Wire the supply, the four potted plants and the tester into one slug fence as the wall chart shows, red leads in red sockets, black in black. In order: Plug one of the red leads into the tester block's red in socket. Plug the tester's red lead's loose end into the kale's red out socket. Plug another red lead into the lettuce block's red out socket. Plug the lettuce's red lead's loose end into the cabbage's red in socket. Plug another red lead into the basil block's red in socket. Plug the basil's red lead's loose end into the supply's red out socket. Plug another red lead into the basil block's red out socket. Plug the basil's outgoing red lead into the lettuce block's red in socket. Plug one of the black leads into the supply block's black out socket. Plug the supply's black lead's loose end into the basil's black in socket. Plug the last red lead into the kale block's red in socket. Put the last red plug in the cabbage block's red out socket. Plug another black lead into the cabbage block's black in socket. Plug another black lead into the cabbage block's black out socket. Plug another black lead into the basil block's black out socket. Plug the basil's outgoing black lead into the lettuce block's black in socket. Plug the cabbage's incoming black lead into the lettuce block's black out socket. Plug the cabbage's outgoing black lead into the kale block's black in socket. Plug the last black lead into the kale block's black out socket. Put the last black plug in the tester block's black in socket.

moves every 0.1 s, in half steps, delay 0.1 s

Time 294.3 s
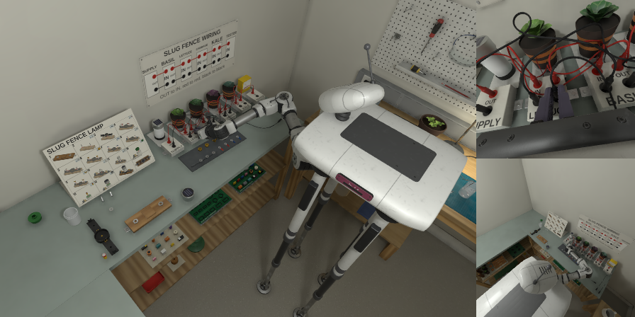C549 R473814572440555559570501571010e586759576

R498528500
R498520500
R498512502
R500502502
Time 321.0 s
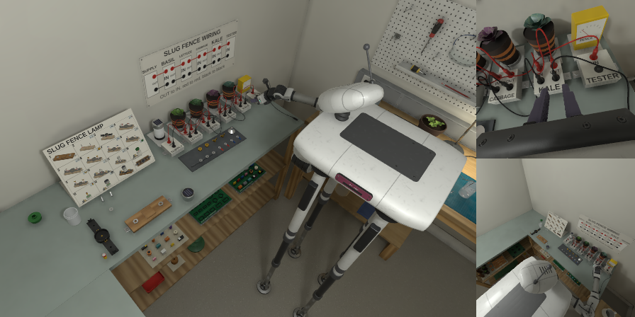C549 R556803632449571549569500573024e662757557

R545452467473496471500
R551460472473496471500
R562474479475496471500
R569486484475496471500
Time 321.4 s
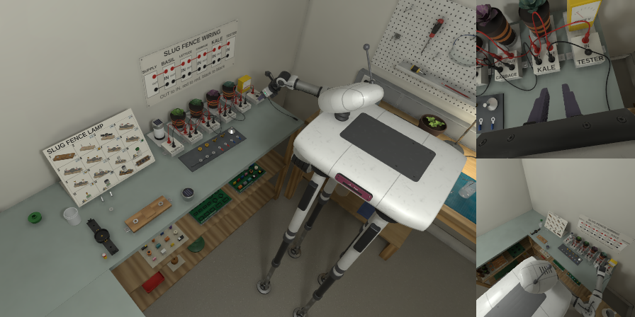C549 R566794626464587533567500574024e661743555

R573496490475496471500
R574502494475496471500
R574508496475496471500
R574510496475496471500
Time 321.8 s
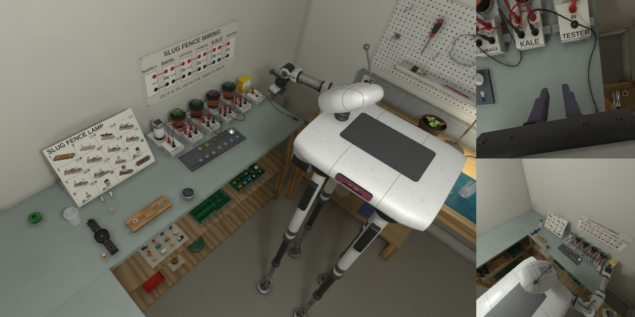C549 R581793624482597515565500576024e659737554

R574512496475498471500
R576512496477498470500
R576512498476496468500
R574514498476496468500
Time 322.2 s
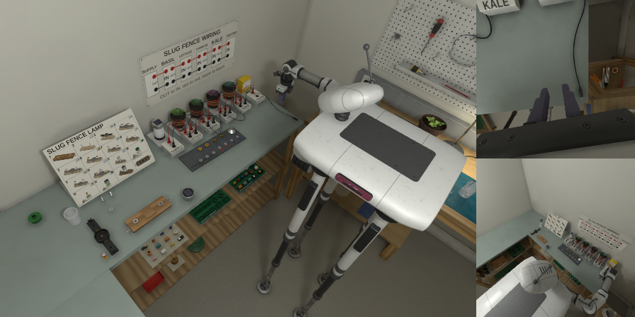C549 R597795623503600497564500577024e655735556

R572520496477496470500
R570528496477496470500
R568534497478496468500
R558544498478496468500
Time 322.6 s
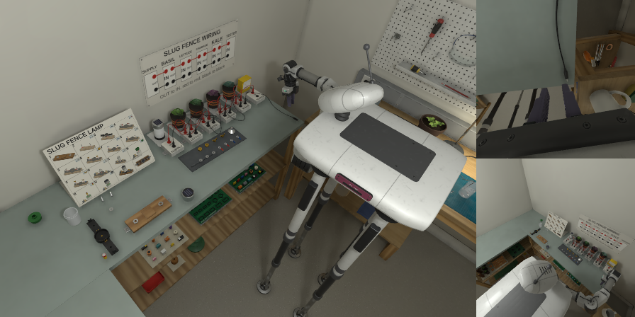C549 R612800622524595480561501579024e650735559

R548554497479496470500
R534554498483498476500
R520540500490498485500
R510520499495498492500
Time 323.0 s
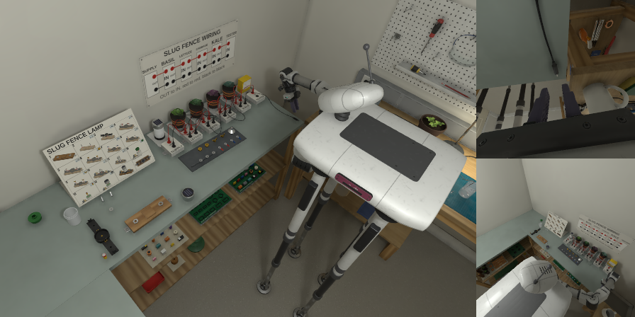C549 R621810621542585468560500580024e644741565

R506508499
hold
hold
hold
R500524500500502500500
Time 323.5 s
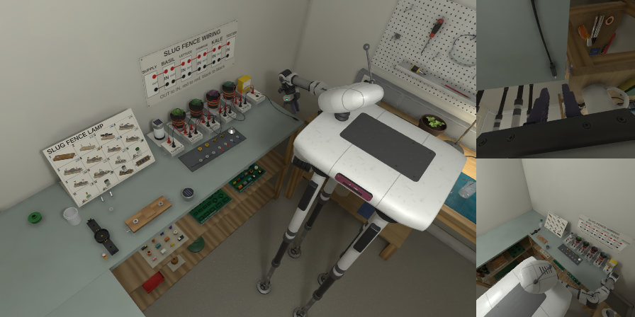C549 R622812621544584467559500580024e643742566

R502550498
R504560498500502500500
R502554500
R500540500
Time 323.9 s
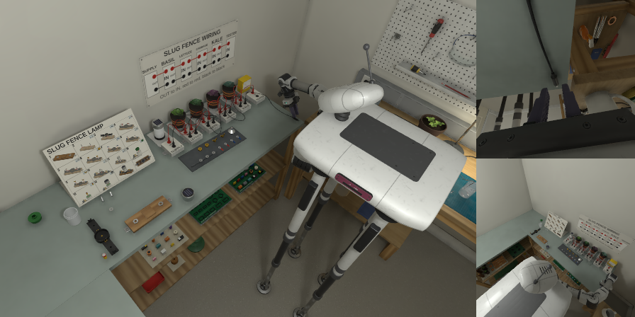C549 R622820621543584467560500580024e643747567

R500528500
hold
R500508500500500500476
hold
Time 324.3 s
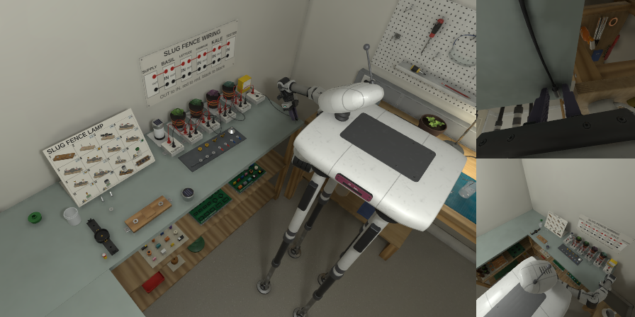C549 R622825621543584467561500580024e643749568

hold
hold
hold
hold
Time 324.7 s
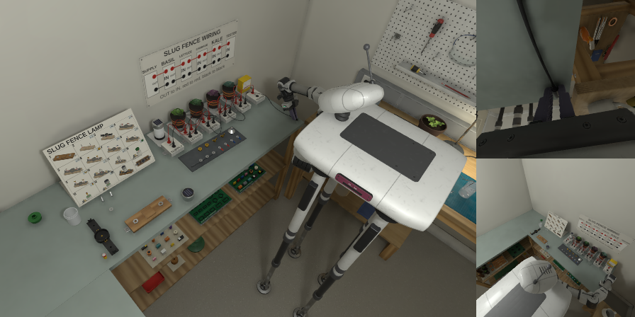C549 R623825621543584467561500579011e643749568

hold
R500496498500500504500
R498482498503502508500
R498452500512502515500
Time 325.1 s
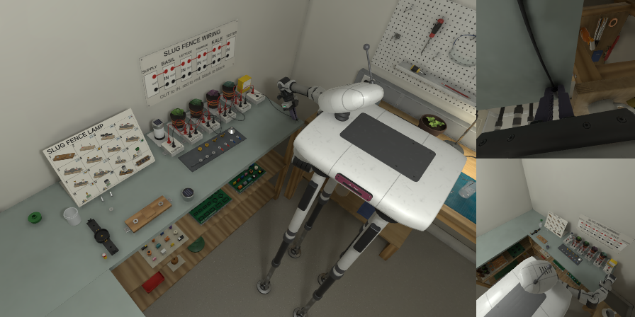C549 R622825621542585467561500579010e643749567

R496428502519502524500
R491416507521504530500
R483418512522504532500
R468426522523504530500
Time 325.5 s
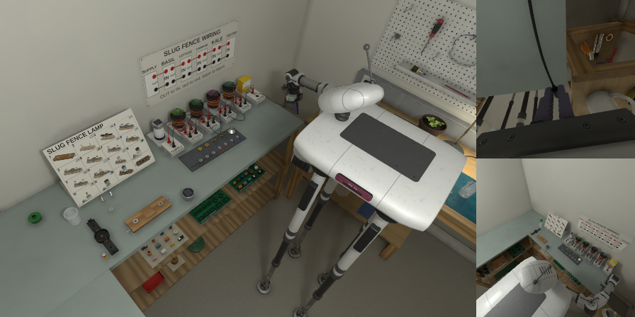C549 R621810622526594479562500578010e652741560

R455438531523504530500
R444452540523504530500
R439466547523502530500
R435474547523502530500
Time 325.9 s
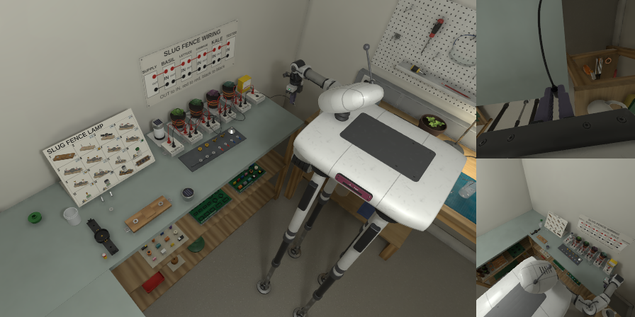C549 R611798629505600496564500577010e656737556

R433480548526502531500
R433480548526504531500
R433482548525504529500
R433482550525504529500
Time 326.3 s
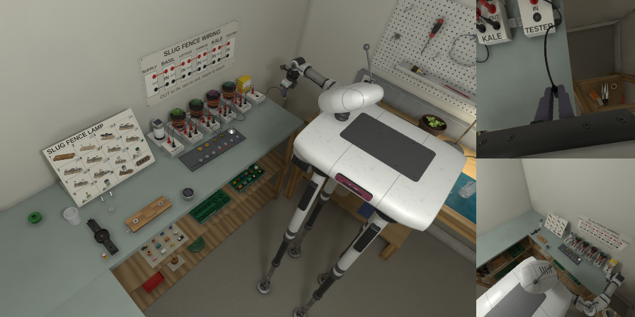C549 R597793639484598513566501575010e657740556

R433482548525502529500
R433482548525502529500
R433482548527504529500
R433484548527504529500
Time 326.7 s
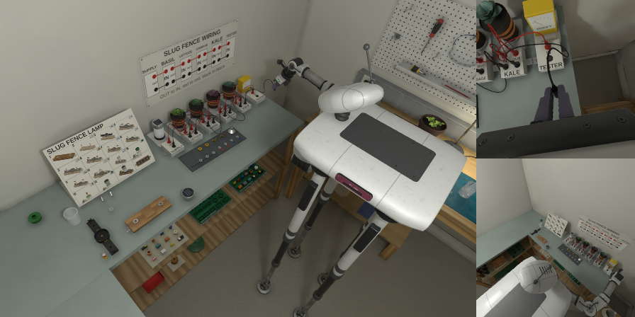C549 R583789650465588531567501574010e657745558

R433486548527502529500
R435500547525502529500
R438518545525504529500
R453544533527504527500
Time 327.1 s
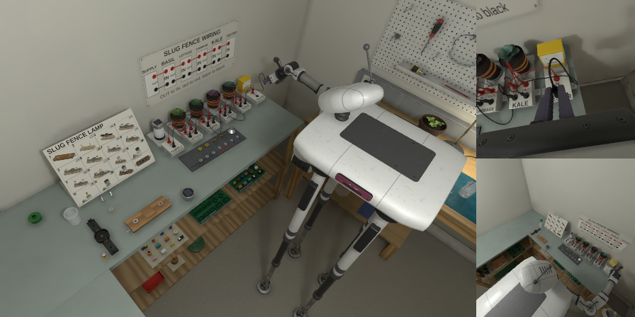C549 R570788660449572547569501573010e655753561

R472566521525504525500
R487578507518502520500
R496578500509500511500
R500560498504500504500
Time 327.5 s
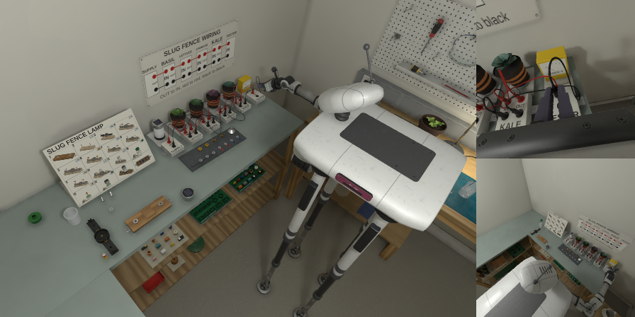C549 R564801664440555558570501572010e657767561

R502540500
R500520500
hold
hold
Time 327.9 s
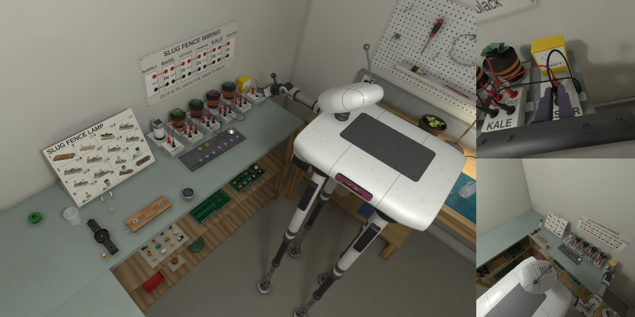C549 R564809664440554559570500572010e658772560

hold
R500504498498500498500
R500510498496500496500
R500514498496500496500
R500514500
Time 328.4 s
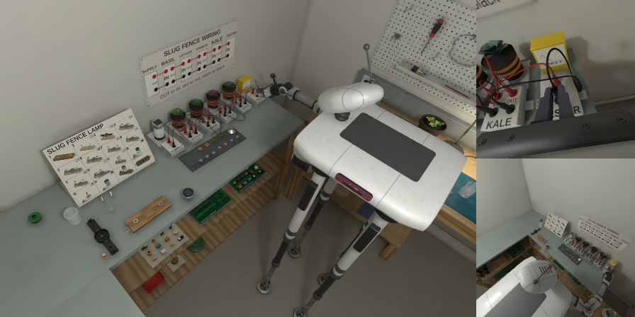C549 R564810663440556558570500572010e657772561

R500512500
R500512500
R500512500
R500512500
